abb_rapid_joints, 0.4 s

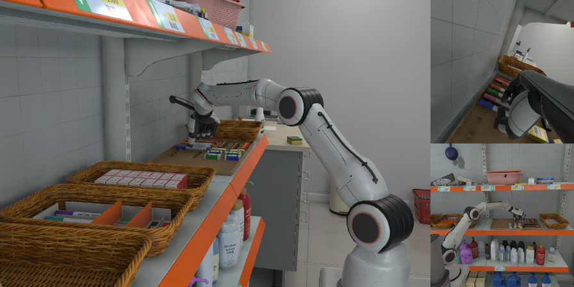R joints 38 39 56 -52 52 60, 689 -587 27, 30 -19 -93, 1 -98 21, 3, tips 24 49 154, 26 85 156, 9 61 105, -14 57 94, -30 56 85. Torso joints 404. Base. Camera 227 1009 357, 22 -96 -19, -97 -23 1
MoveAbsJ [37.7,39.4,56.5,-52.0,52.0,60.1], vmax, fine, tool0;
g_MoveTo 2.9;
Set_thumb [24.4,48.9,154.5];
Set_index [25.7,84.9,156.4];
Set_middle [8.7,61.4,105.5];
Set_ring [-13.8,57.4,94.0];
Set_little [-30.1,55.5,84.6];
Set_torso [403.8];
Set_base [0.0,0.0,0.0];

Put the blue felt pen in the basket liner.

MoveAbsJ [37.5,39.1,57.1,-52.5,51.7,60.9], vmax, fine, tool0;
g_MoveTo 3.1;
Set_thumb [24.4,49.0,154.5];
Set_index [25.6,84.5,156.2];
Set_middle [8.6,61.6,105.8];
Set_ring [-13.8,57.4,94.1];
Set_little [-29.8,55.5,84.4];
